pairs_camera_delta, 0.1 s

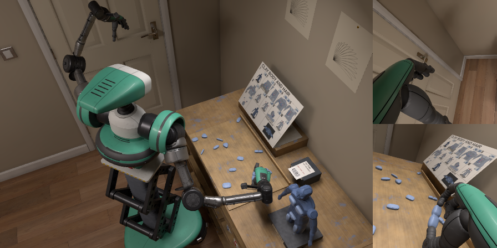R 338 263 1735, -12 27 95, 21 -93 29, 26, tips 17 19 107, 16 75 107, 7 45 63, -10 43 56, -22 42 51. L -348 -481 1828, 9 67 74, -47 68 -56, 96, tips 15 12 123, 21 -106 124, 4 -106 125, -13 -107 122, -28 -104 102. Base. Camera 1633, -9 -67 -74

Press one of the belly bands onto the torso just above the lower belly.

R: position x=+13 y=+19 z=-39 rotation rx=+5.5 ry=+3.3 rz=+15.3 grip=-15 thumb thumb_x=+0 thumb_y=+6 thumb_z=-1 index index_x=+1 index_y=-7 index_z=-1 middle middle_x=+0 middle_y=+0 middle_z=+0 ring ring_x=+0 ring_y=-1 ring_z=+1 little little_x=+1 little_y=+0 little_z=+1 | L: position x=+0 y=+0 z=+0 | base forward=+0 left=+0 turn_left=+0.0
